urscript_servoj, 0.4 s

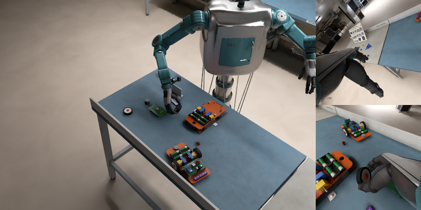R joints -25 44 14 112 54 -54 50, 344 -376 63, 5 59 -80, 81 -50 -32, 51, tips 16 14 125, 24 80 125, 6 80 125. L joints 47 45 -21 122 46 -105 38, 467 280 327, 0 0 -100, -100 0 0, 96, tips 15 12 123, 21 -106 124, 4 -106 125. Torso joints 430. Base. Camera 1694 -547 1389, -72 3 -69, 4 100 0
servoj([-0.4400, 0.7687, 0.2442, 1.9480, 0.9414, -0.9472, 0.8647]) # right
rq_move(119) # right
set_thumb([0.016, 0.014, 0.125]) # right
set_index([0.024, 0.080, 0.125]) # right
set_middle([0.006, 0.080, 0.125]) # right
servoj([0.8244, 0.7789, -0.3656, 2.1286, 0.8074, -1.8381, 0.6557]) # left
rq_move(0) # left
set_thumb([0.015, 0.012, 0.123]) # left
set_index([0.021, -0.106, 0.124]) # left
set_middle([0.004, -0.106, 0.125]) # left
set_torso([0.430])
set_base([0.000, 0.000, 0.0000])

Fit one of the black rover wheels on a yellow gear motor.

servoj([-0.5511, 0.5505, 0.2992, 2.0398, 0.9106, -0.8304, 0.9858]) # right
rq_move(158) # right
set_thumb([0.019, 0.057, 0.110]) # right
set_index([0.022, 0.057, 0.121]) # right
set_middle([0.005, 0.056, 0.118]) # right
set_base([0.000, 0.000, -0.0001])
